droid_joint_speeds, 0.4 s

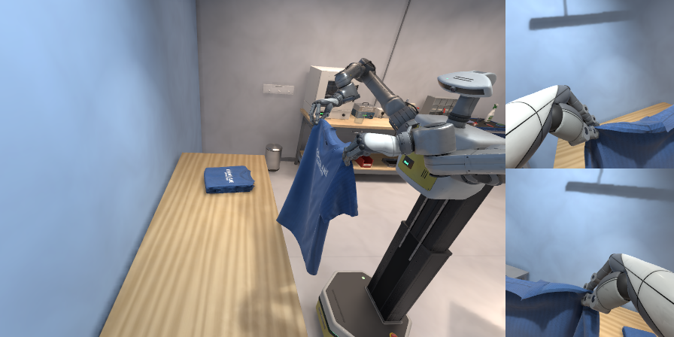R joints 129 91 -111 129 -115 33 -89, 548 -169 642, 33 47 -82, 93 1 38, 0, tips 17 44 135, 26 55 136, 3 51 135, -11 49 131. L joints 139 90 -141 144 19 -34 131, 545 168 642, 33 -47 -82, -93 -1 -37, 0, tips 17 -41 135, 25 -53 135, 6 -53 136, -11 -51 132. Torso joints 939. Base. Camera 918 819 963, -8 -86 -50, -100 5 7

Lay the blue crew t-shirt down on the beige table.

[0.03, 0.00, -0.02, -0.02, 0.03, -0.01, -0.03, 1.00, 0.000, 0.000, 0.000, 0.000, 0.000, 0.000, 0.000, 0.000, 0.000, 0.000, 0.000, 0.000, 0.04, 0.00, -0.01, 0.00, 0.04, 0.01, -0.03, 1.00, 0.000, 0.000, 0.000, 0.000, 0.000, 0.000, 0.000, 0.000, 0.000, 0.000, 0.000, 0.000, -0.046, 0.000, 0.000, 0.000]
